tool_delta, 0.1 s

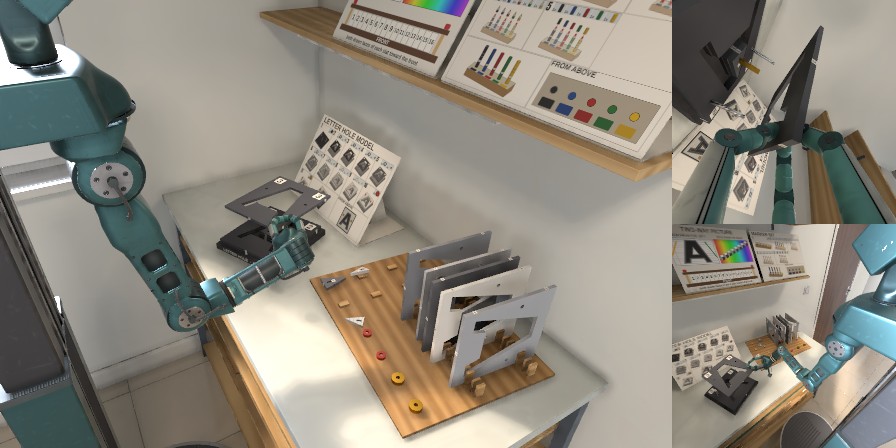R -138 718 1103, -24 -5 97, -1 -100 -5, 1, tips 0 -15 152, 5 3 149, -5 3 151. Base. Camera 1713, 0 55 83, 100 -1 0

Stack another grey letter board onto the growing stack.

R517489510499503502537t500533477i469482469m535480463 B500500500
